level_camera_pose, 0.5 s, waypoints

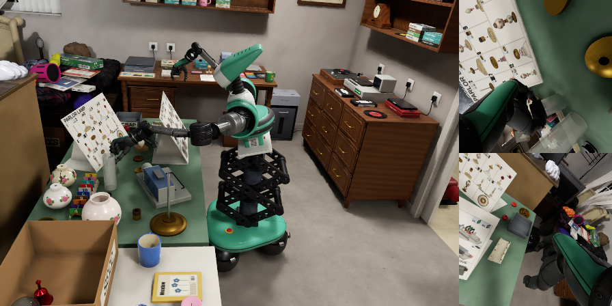R -264 655 2203, 1 100 0, -100 1 3, 40, tips 15 9 124, 15 84 125, 7 44 74, -10 40 66, -22 39 59. L -487 870 1504, -40 51 -76, 75 -30 -59, 24, tips 15 -20 124, 14 -73 125, 6 -45 63, -10 -43 56, -22 -42 51. Base. Camera 1701, 4 46 89, 100 -8 0
R434664801501600500400501503040t500500500i500500500m500500500r500500500l500500500 L378718626460551424575470441024t500500500i500500500m500500500r500500500l500500500 B500500500

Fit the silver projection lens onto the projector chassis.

Ri500501500m500500499 L380718628460561432548451428009t501471492i505530490
